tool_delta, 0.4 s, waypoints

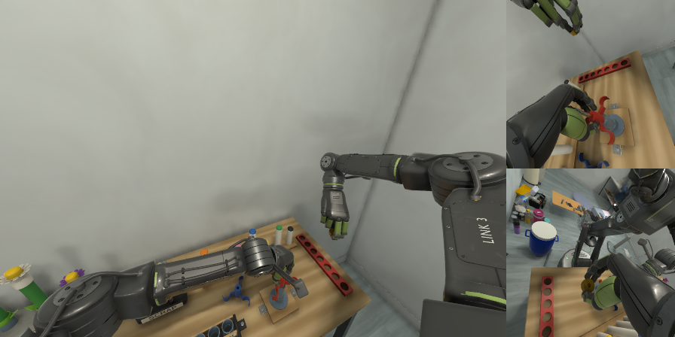R 267 426 409, 2 100 0, -19 0 -98, 21, tips 14 28 124, 24 64 124, 6 66 125, -10 43 56, -22 42 51. L 87 532 325, 1 100 2, -65 2 -76, 22, tips 14 -29 124, 24 -65 125, 6 -65 126, -10 -41 63, -22 -40 57. Base. Camera 669, 0 44 90, 100 0 0

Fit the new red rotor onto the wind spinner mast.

R500500500500500500486t502520493i498490497m500490496r500499500l501500500 L493502428500500500514t501508500i500494500m500494500r500500503l500500503
